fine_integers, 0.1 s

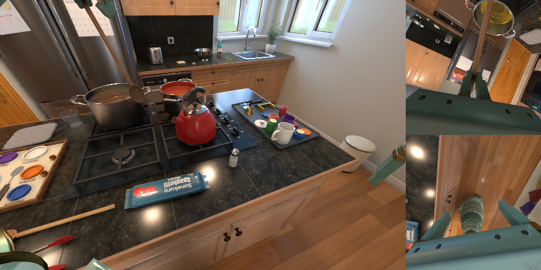R 412 -296 239, 0 0 -100, -35 -94 0, 110. L 499 485 529, 59 71 -39, -81 55 -22, 11. Base. Head 21 39. Camera 135 31 505, 73 27 -63, 35 -94 0
41175,-29560,23898,30895,-5515,-53,11000,49874,48502,52942,-10559,16923,4171,1090,0,0,0,3600,6810

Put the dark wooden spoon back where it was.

41176,-29597,23897,30902,-5515,-42,11000,46576,43704,52696,-11884,17155,3771,0,10,3,-4,3597,6809
